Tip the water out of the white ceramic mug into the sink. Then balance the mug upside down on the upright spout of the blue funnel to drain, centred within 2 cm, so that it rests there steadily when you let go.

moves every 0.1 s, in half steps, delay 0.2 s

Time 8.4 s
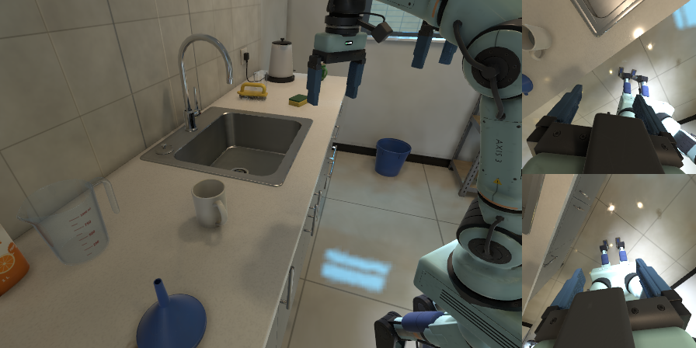C533 R608538441500600500590500543094e665514407 L537547403500600500590500543094e578512345

hold
L489504496502498502500
L473510489504492501500
L447520481507486505500
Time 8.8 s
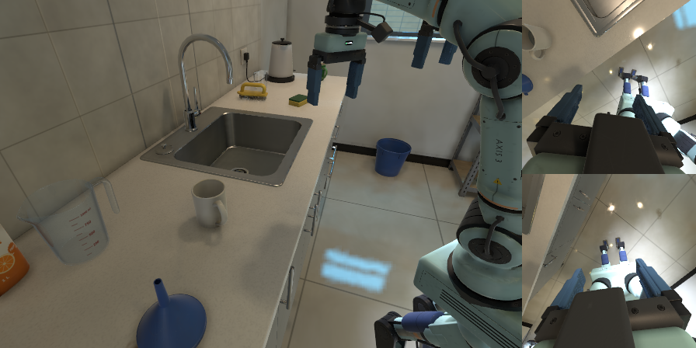C533 R608537441500600500590500543094e665514407 L537547403500600500590500543094e578512345

L420528472510478506500
L400536464512474508500
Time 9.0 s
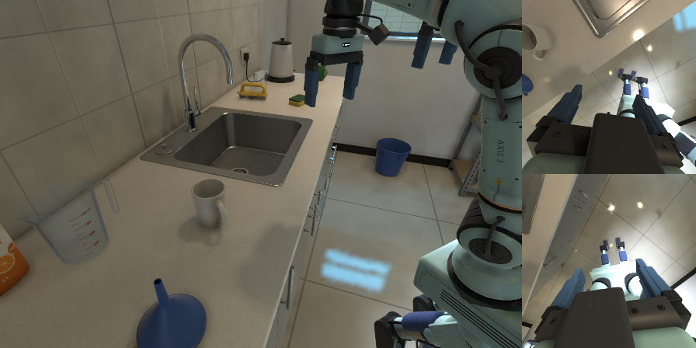C533 R608538441500600500590500543094e665514407 L535548402499600502589500545094e578512345

L389540459514470509500
L384544458515468511500
